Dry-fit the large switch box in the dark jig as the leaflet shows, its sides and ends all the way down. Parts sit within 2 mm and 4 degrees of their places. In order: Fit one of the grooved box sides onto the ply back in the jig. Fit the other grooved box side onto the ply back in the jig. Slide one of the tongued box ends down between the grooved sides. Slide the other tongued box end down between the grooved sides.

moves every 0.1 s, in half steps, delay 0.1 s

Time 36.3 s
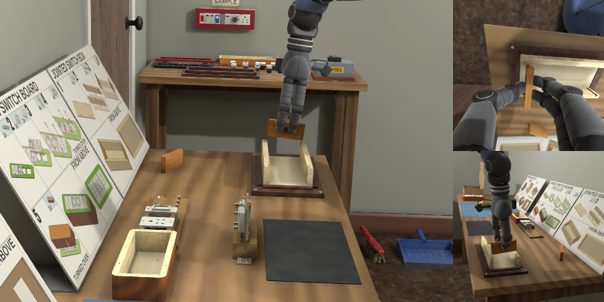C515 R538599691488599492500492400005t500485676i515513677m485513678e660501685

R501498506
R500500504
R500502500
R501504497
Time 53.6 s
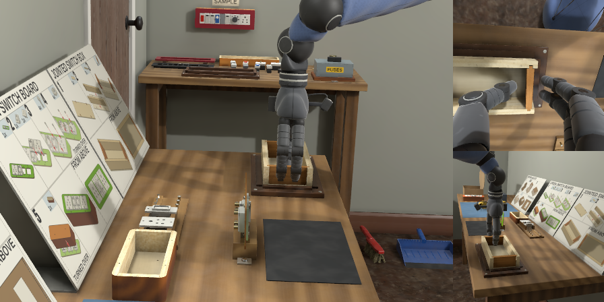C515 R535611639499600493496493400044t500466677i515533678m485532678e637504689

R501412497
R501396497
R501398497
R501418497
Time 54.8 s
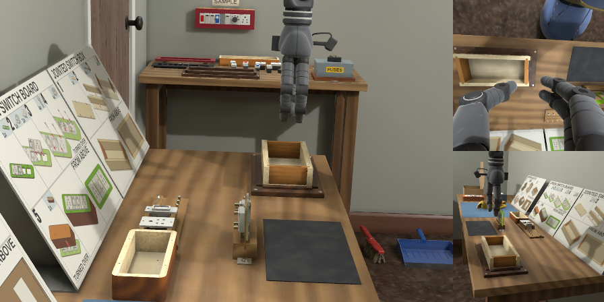C515 R536580639499600493496493400044t500466677i515533678m485532678e645490676

hold
hold
hold
hold
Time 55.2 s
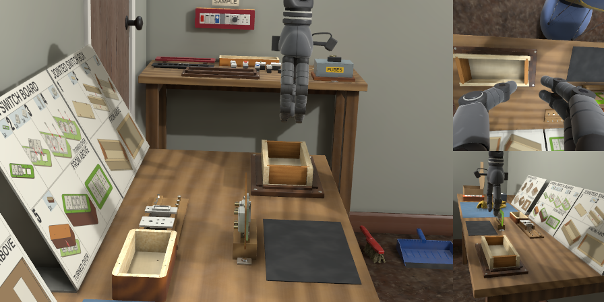C515 R536580639499600493496493400044t500466677i515533678m485532678e645490676

hold
hold
hold
hold
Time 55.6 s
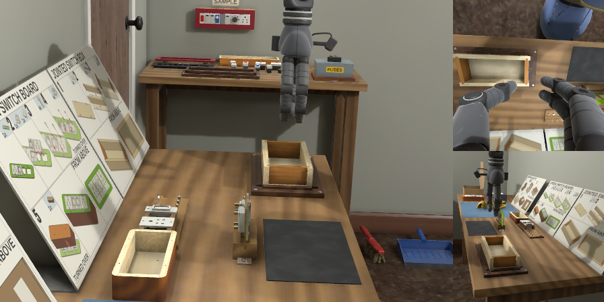C515 R536580639499600493496493400044t500466677i515533678m485532678e645490676

done
